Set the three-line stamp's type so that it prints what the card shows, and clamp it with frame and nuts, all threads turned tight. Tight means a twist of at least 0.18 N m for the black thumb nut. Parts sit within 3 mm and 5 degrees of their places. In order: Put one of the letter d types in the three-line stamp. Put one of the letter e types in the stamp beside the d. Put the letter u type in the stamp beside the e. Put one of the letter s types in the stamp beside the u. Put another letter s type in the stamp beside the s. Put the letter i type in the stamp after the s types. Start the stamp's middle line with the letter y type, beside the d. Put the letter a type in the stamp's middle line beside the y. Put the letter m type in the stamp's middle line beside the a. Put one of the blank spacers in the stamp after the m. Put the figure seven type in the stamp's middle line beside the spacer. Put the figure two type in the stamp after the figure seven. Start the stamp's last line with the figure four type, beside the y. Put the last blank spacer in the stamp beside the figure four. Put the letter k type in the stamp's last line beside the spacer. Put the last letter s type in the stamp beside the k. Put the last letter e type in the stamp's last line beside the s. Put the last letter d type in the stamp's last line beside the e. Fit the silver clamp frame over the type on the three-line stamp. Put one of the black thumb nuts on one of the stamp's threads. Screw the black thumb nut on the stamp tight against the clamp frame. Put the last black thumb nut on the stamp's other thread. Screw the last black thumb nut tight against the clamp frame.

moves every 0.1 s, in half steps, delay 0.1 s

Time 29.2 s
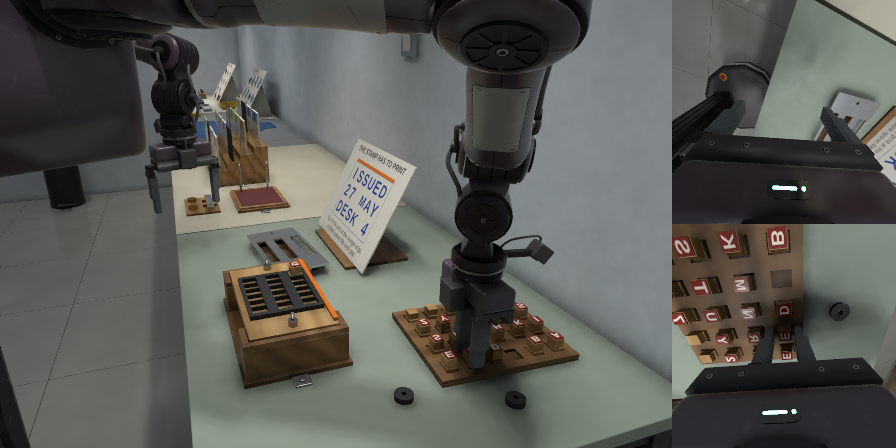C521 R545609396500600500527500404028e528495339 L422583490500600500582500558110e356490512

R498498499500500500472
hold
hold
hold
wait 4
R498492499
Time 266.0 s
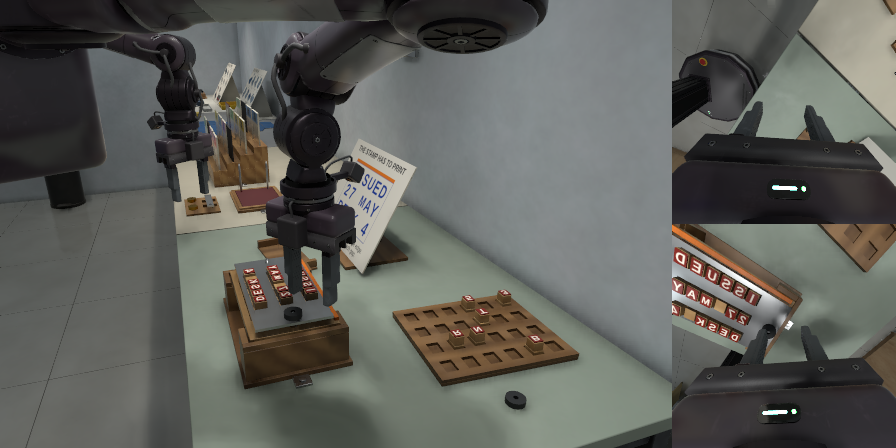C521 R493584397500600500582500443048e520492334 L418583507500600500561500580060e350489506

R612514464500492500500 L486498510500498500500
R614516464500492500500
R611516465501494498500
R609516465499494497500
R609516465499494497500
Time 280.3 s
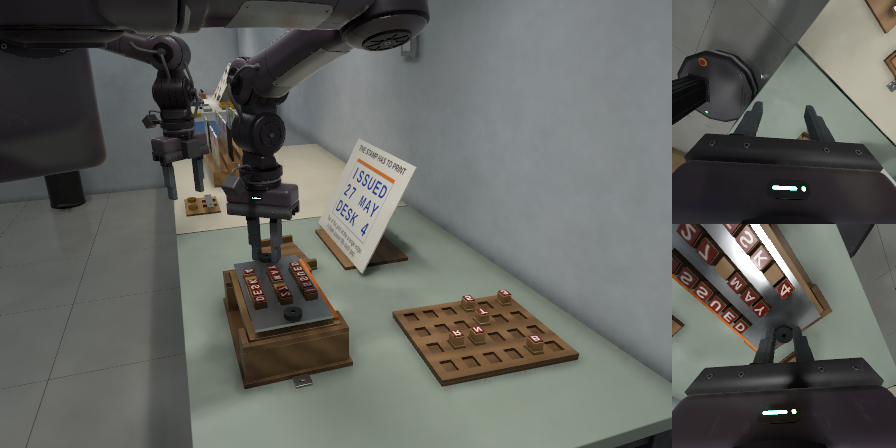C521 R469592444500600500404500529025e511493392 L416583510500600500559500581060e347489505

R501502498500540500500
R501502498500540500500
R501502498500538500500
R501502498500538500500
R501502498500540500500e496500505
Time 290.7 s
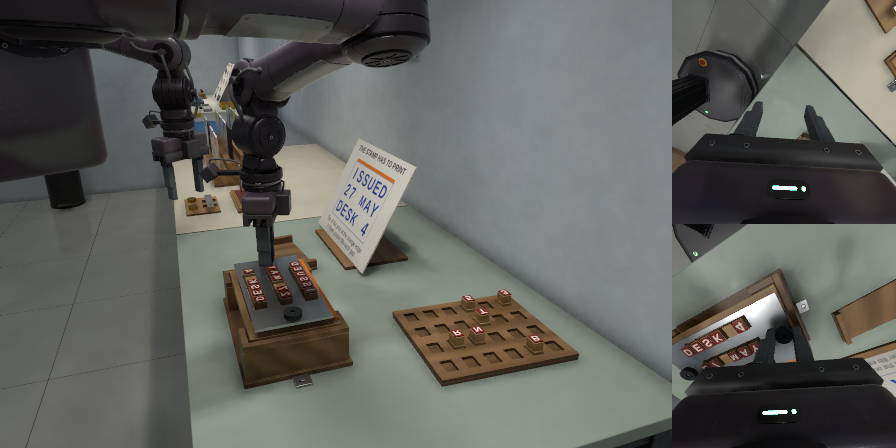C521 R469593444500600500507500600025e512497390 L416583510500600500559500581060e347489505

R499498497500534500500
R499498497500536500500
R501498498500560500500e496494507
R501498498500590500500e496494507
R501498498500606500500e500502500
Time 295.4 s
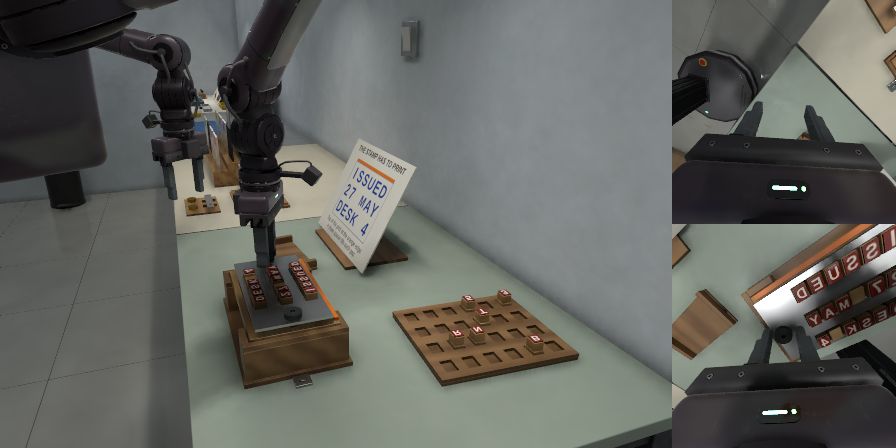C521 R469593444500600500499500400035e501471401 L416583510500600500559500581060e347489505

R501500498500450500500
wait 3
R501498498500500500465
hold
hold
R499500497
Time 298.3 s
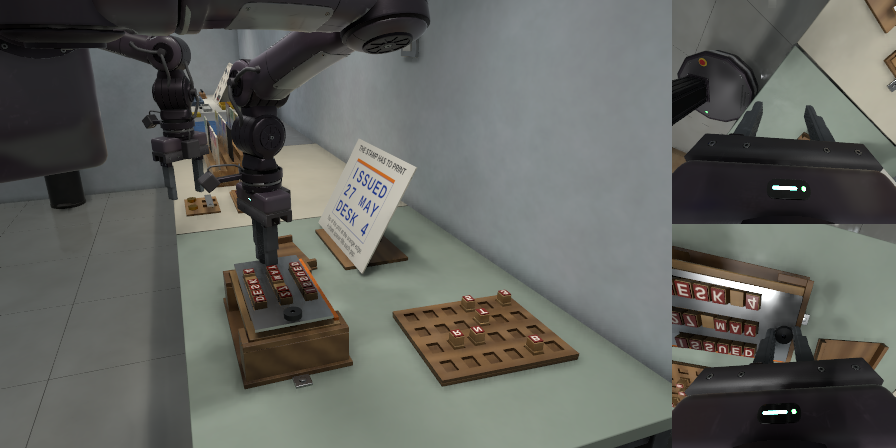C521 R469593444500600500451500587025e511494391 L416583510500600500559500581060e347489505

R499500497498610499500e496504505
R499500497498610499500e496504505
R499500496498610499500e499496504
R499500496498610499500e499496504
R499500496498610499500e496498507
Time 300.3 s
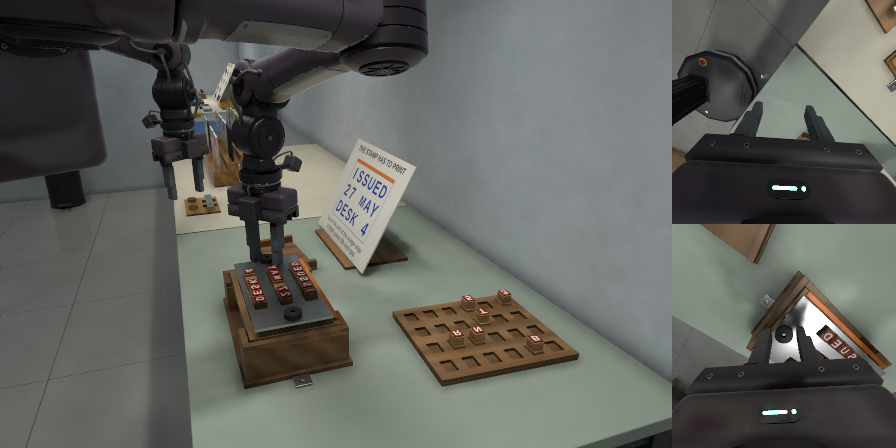C521 R468593444500600499591500459035e512500390 L416583510500600500559500581060e347489505

R501498498502396501500e497472510
R501498496502390501500
R501498496500390500500
R499500497500390500500e493470515
R499498497500390500500
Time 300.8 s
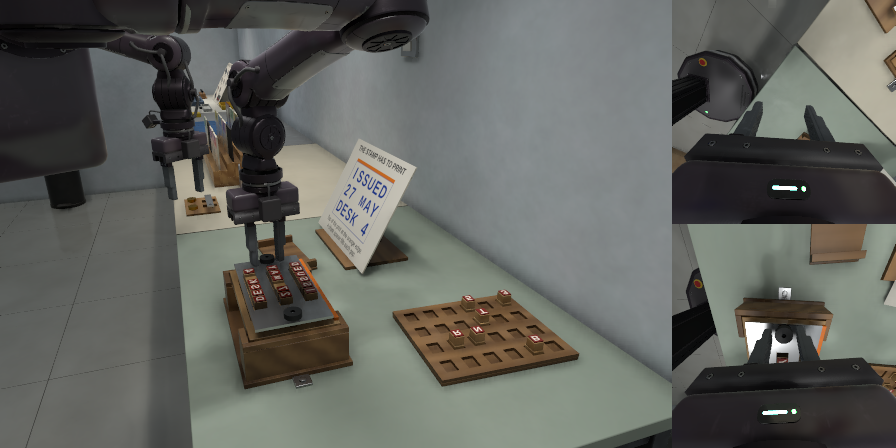C521 R469593444500600500584500554035e511493392 L416583510500600500559500581060e347489505

R499498497500390500500
R501498498500390500500
R501498498500390500500e490466514
R501498498500388500500
R501500498500388500500
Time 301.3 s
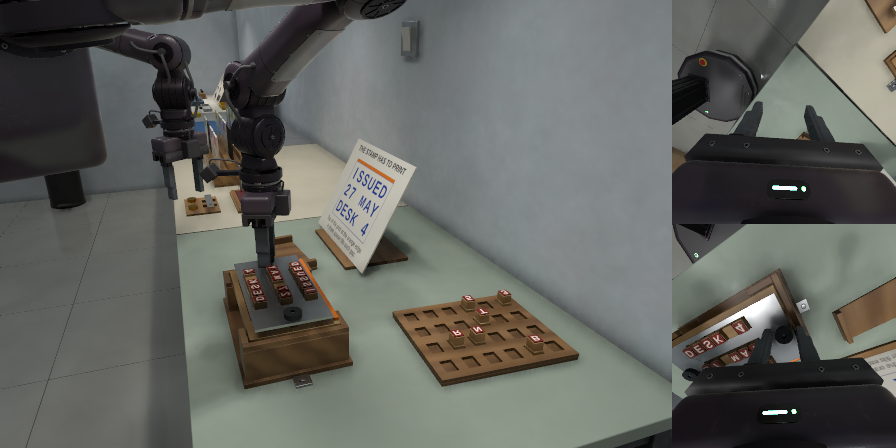C521 R469593444500600500494501600035e508484395 L416583510500600500559500581060e347489505

R499500496502390501500e483468514
R501498496502390501500
R499498497500390500500
R501498498500390500500e476468518
R499498497499390502500
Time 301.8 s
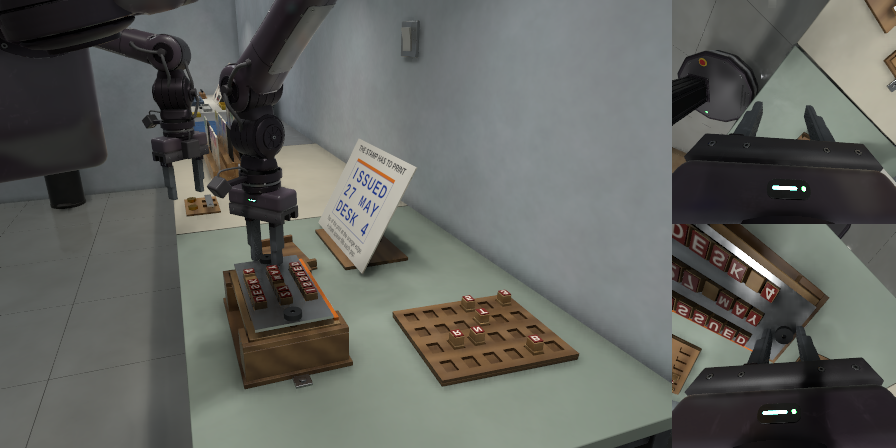C521 R468593444500600500410500543035e504475399 L416583510500600500559500581060e347489505

R499498497499390502500e489486507
R501498498500390500500e499500502
R501500496502390501500e500498500
R501500496502390501500e500502500
R499498497500390500500e499502502
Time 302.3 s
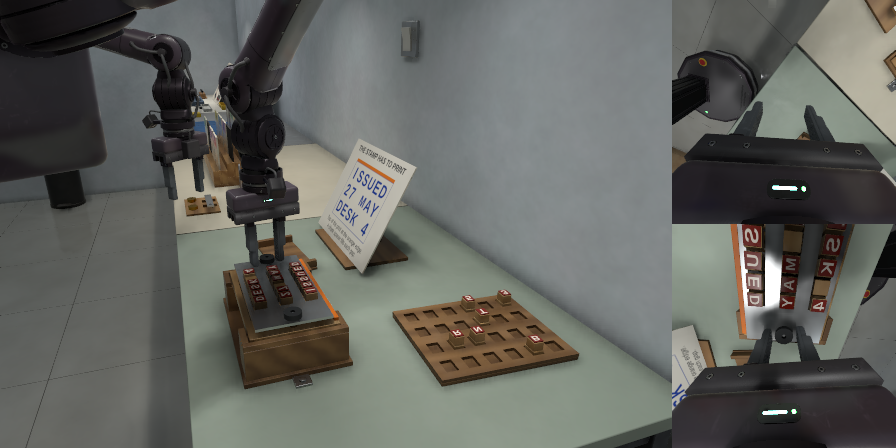C521 R469593444500600500418500443035e501471401 L416583510500600500559500581060e347489505

R499498497500390500500e497500503
R501498498500390500500e499504502
R501500498500390500500
R499500497500392500500
R499498497500428500500
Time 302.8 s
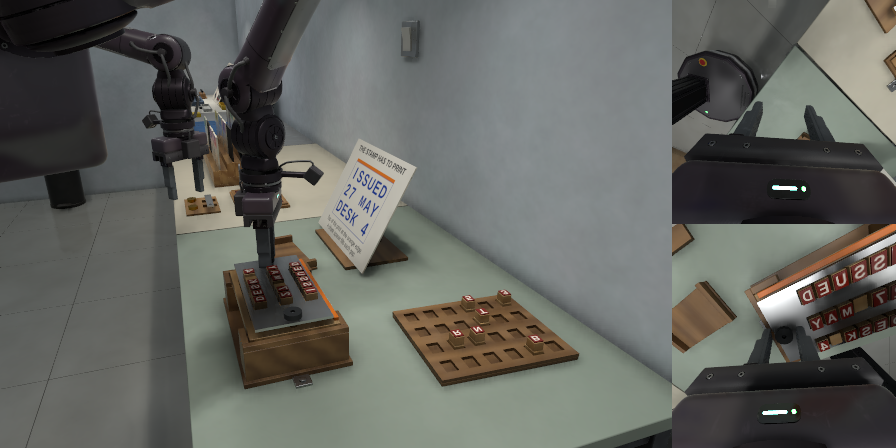C521 R469593444500600500509500400035e500470402 L416583510500600500559500581060e347489505

R499498497500472500500
hold
hold
R501498496500502500465
hold
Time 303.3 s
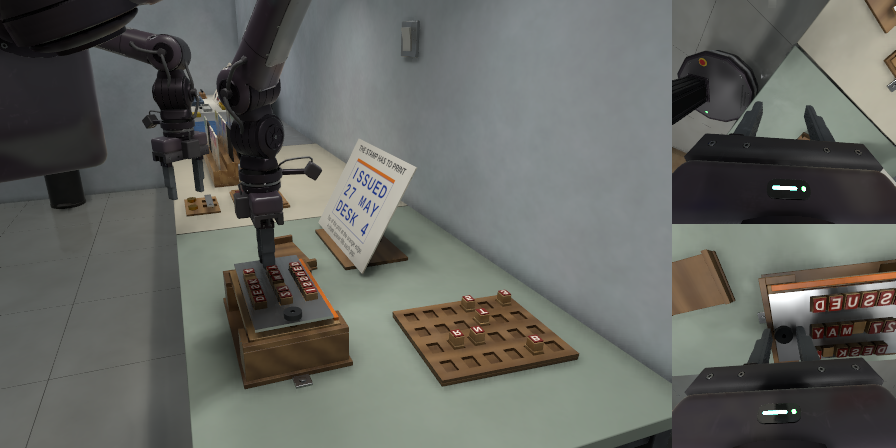C521 R469593444500600500531500405035e498467403 L416583510500600500559500581060e347489505

hold
hold
hold
hold
R501500498502502501500
R501500498502538501500
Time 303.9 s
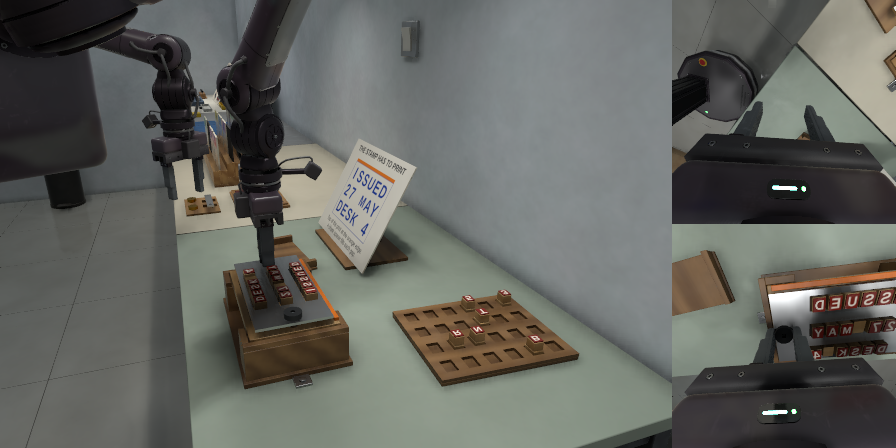C521 R468593444500600499531499405025e498467403 L416583510500600500559500581060e347489505

R501500498500582500500
R501500498500604500500
R501500498500610500500
R499500497500610500500
R499500497500610500500
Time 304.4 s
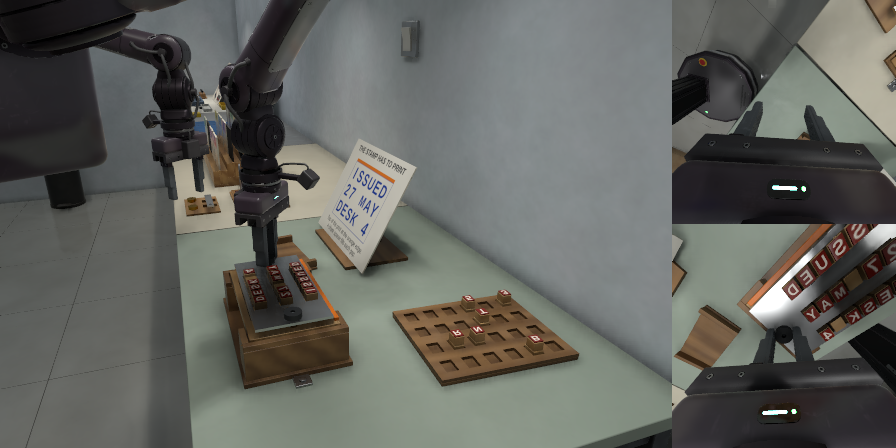C521 R469593444500600500460500408025e503474400 L416583510500600500559500581060e347489505

R499500497500610500500
R499500497500610500500
R499500497500610500500
R499500496500610500500e509532490
R499500497500610500500
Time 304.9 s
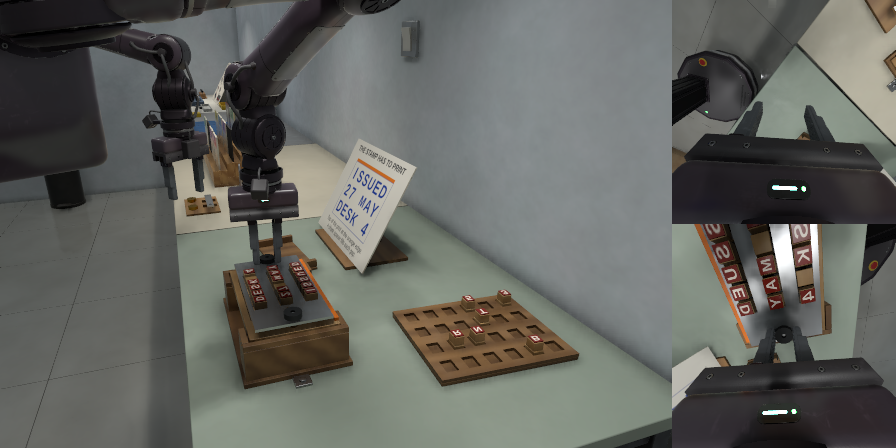C521 R469593444500600500401500490025e508484395 L416583510500600500559500581060e347489505

R499500497500610500500
R499500497500610500500
R499500497500610500500e504526493
R499500497500610500500
R499500497498608499500
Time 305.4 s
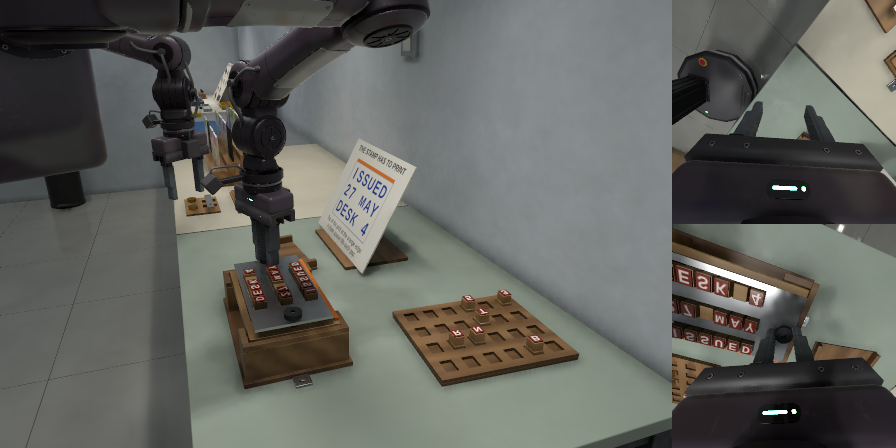C521 R469593444500600500442500581025e511492392 L416583510500600500559500581060e347489505

R499500497498584499500
R499500497500554500500
R499500497500540500500
R499500497498536499500e496502507
R499500497498536499500e494486513
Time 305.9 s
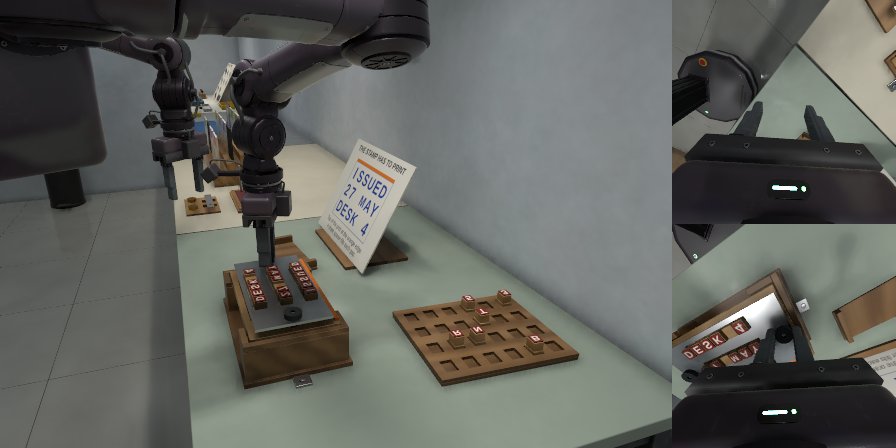C521 R469593444500600500509500600025e512498390 L416583510500600500559500581060e347488505

R499500497500538500500
R499500497500562500500e500502500
R499500497500590500500e496502505
R499500497500606500500e496504505
R499500497500610500500e496498507
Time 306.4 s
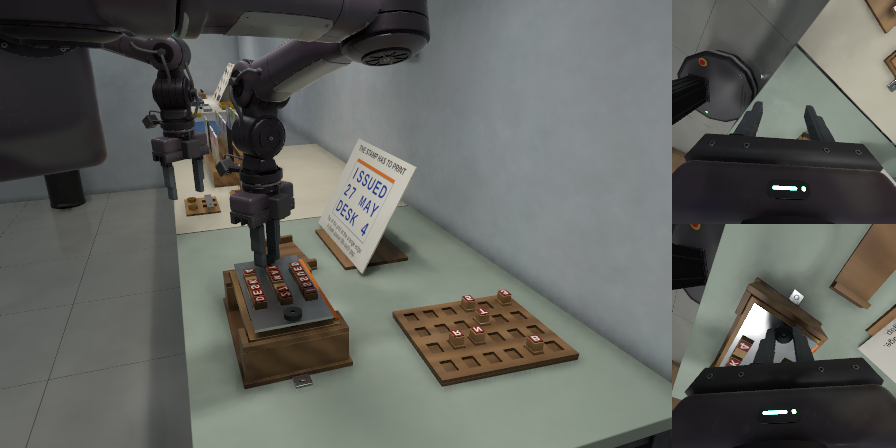C521 R469593444500600500560500580025e512497391 L416583510500600500559500581060e347489505

R499500497500610500500e499498502
R499500497500610500500e500502500
R499500497500610500500e496502505
R499500497500606500500
R501500498500572500500
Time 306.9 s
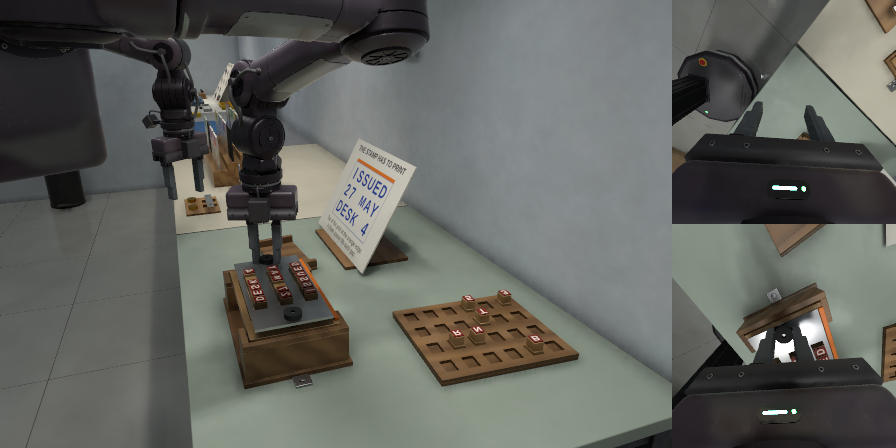C521 R469593444500600500599500487025e511496391 L416583510500600500559500581060e347489505

R501500498500528500500
hold
hold
R501500498500500500510
hold
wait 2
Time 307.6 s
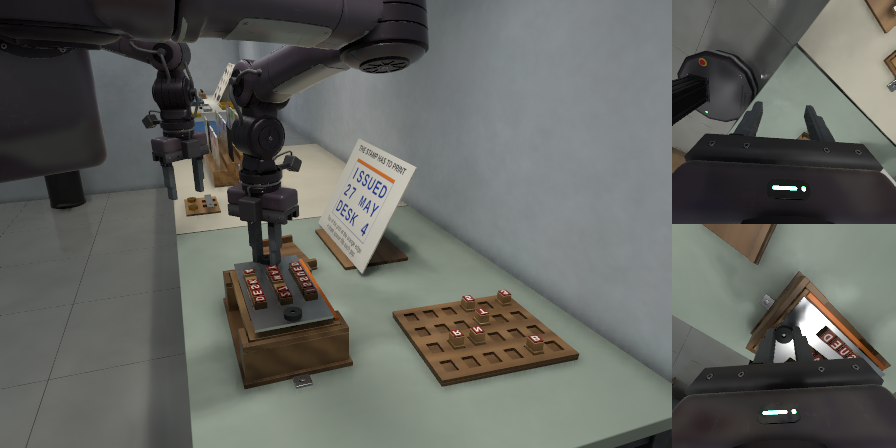C521 R469593444500600500590500456025e512499390 L416583510500600500559500581060e347489505

hold
R499498497
R499498497500482500500
R499498497500440500500e498480508
R499498497500404500500
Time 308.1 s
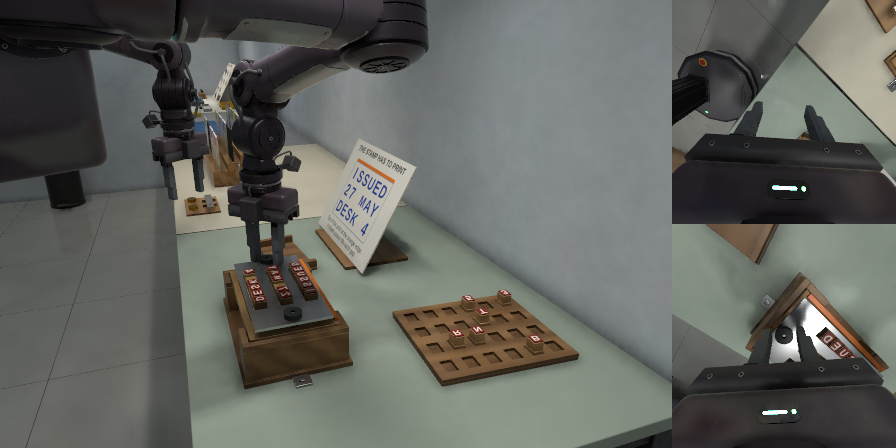C521 R469593444500600500592500461035e512498390 L416583510500600500559500581060e347489505

R501498498500392500500
R501500496500390500500e495470511
R501498498502390501500
R499498496500390500500
R499498496500390500500e486468517
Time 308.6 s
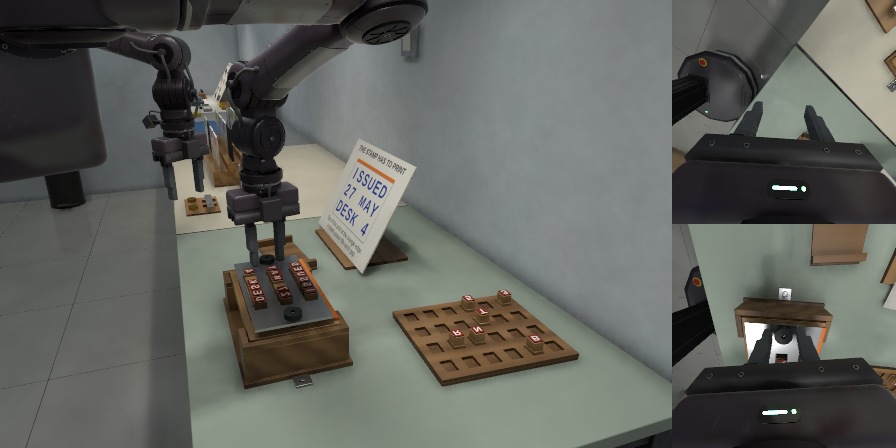C521 R469593444500600500583500556035e510490393 L416584510500600500559500581060e347489505

R499498497500390500500
R501498498500388500500
R501500498500390500500e485468516
R499500497500390500500
R499498497500390500500
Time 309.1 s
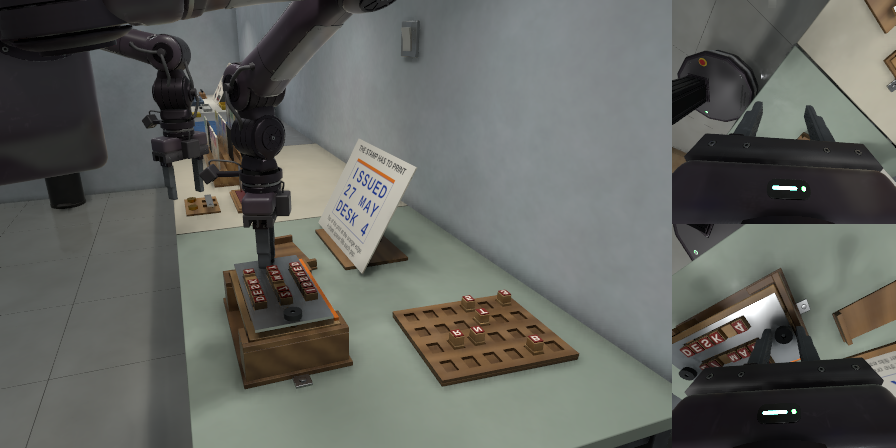C521 R469594444500600500492500600035e507482397 L416583510500600500559500581060e347489505

R499498496499390502500e483470514
R501498496499390502500
R501498498502390501500e476466516
R501498498502390501500e487482508
R501498498500390500500e492492506
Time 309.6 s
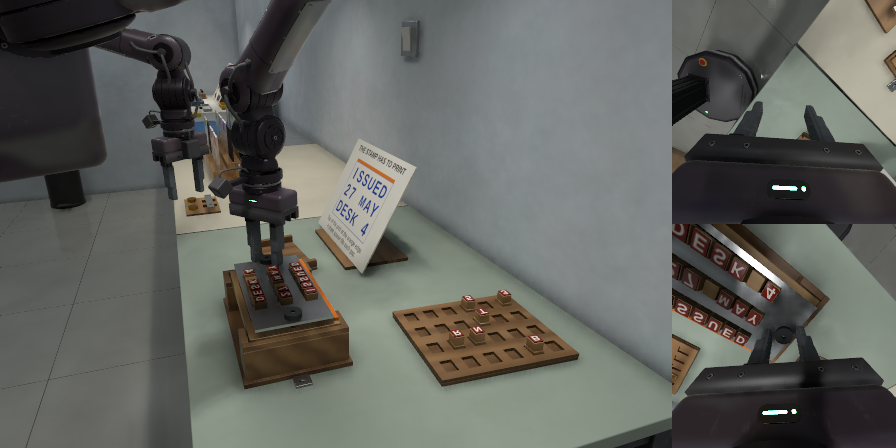C521 R469593444500600500409500542035e502472401 L416584510500600500559500581060e347489505

R501500498500390500500e497498503
R501498498502390501500e503504499
R499498497502390501500e500498500
R499500496500390500500e497500503
R499500497500390500500e499506502
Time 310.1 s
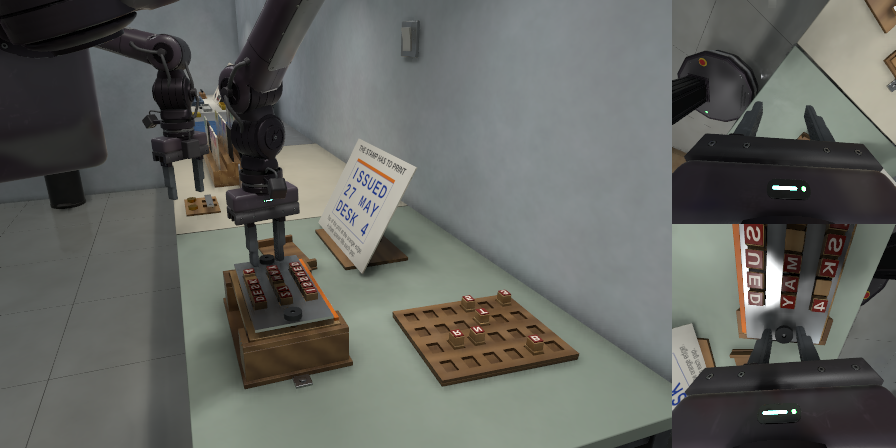C521 R469593444500600500419500441035e501471401 L416583510500600500559500581060e347489505

R501498498500390500500e499504502
R501498498500388500500e499504502
R501500498500388500500
R499500497500408500500
R499498496500452500500
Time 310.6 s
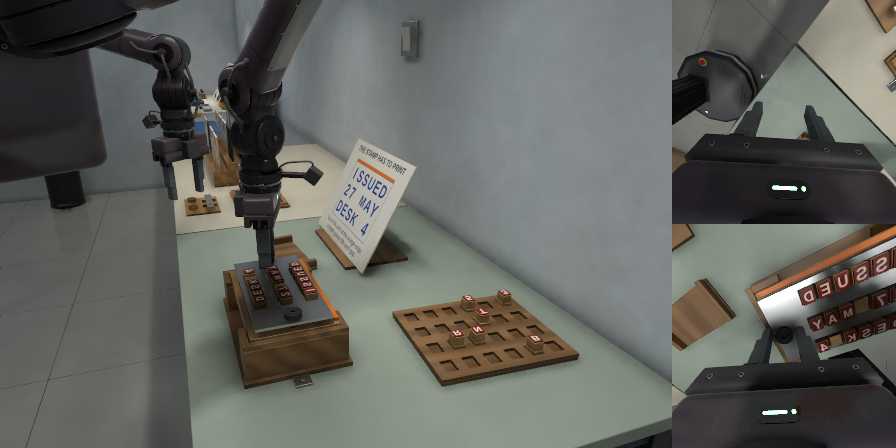C521 R469594444500600500512500401035e500470402 L416583510500600500559500581060e347489505

R499498496499486502500
hold
hold
R501498498500502500494
hold
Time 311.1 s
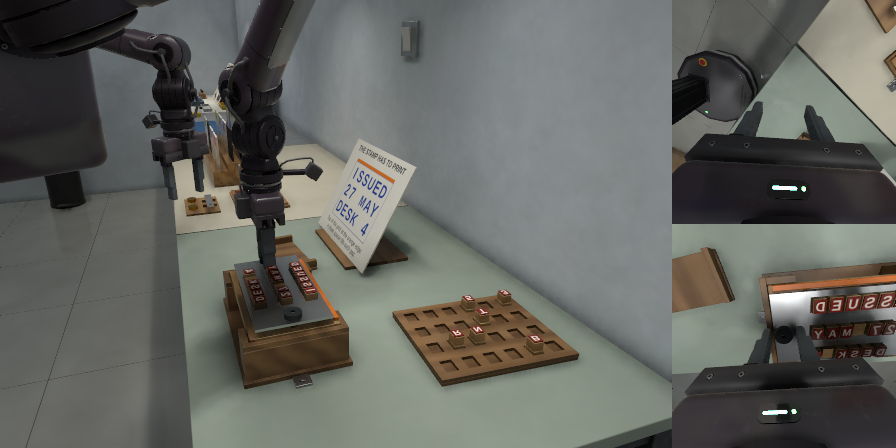C521 R469593444499600500533500406035e499468402 L416583510500600500559500581060e347489505

hold
hold
R499500497501500498494
hold
R499500497500500500494
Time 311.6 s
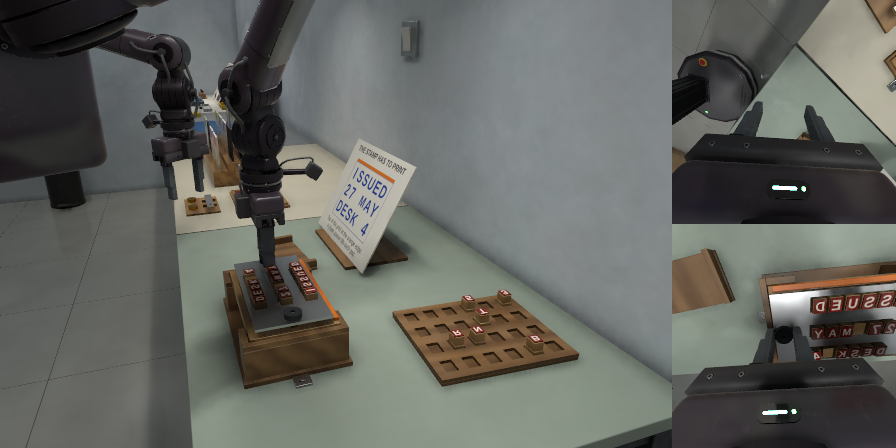C521 R469593444500600500532500405025e499468402 L416583510500600500559500581060e347489505

hold
R499500497500516500500
R499500497500560500500
R499500497502598501500
R499500497502612501500
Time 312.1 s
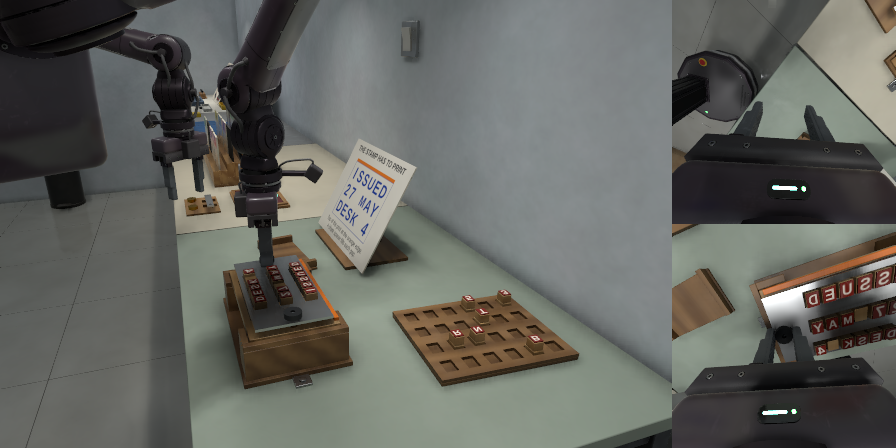C521 R469593444500600499503499400025e500470402 L416583510500600500559500581060e347489505

R501500498502614501500
R501500498500614500500
R501500498500612500500
R499500497502612501500
R499500497500614500500e514532488
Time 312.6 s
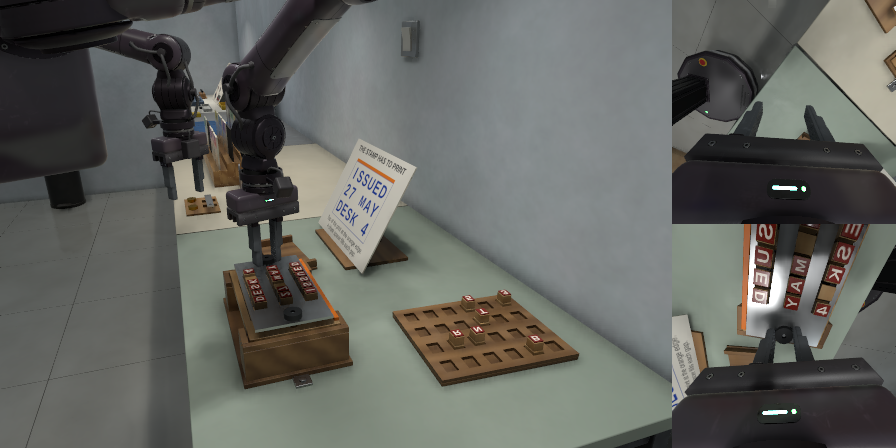C521 R469593444500600499413500451025e507480397 L416583510500600500559500581060e347489505

R501500498500612500500
R501500498501612498500
R501500498501614498500
R501500498500614500500e506530494
R501500498500612500500
